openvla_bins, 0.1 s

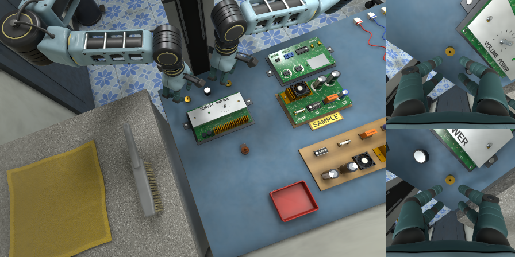R -42 -122 693, 7 29 96, -47 86 -22, 28, tips 18 -22 131, 19 22 131, -19 22 131, -19 -22 131. L 96 -175 690, 8 29 95, -46 86 -22, 29, tips 18 23 131, 19 -22 131, -19 -23 131, -19 23 130. Base. Camera 660, -14 -33 -93

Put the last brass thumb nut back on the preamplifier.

128 128 128 128 128 128 65 128 128 128 128 128 128 128 128 128 128 128 128 128 128 128 128 128 128 66 128 128 128 128 128 128 128 128 128 128 128 128 128 128 128
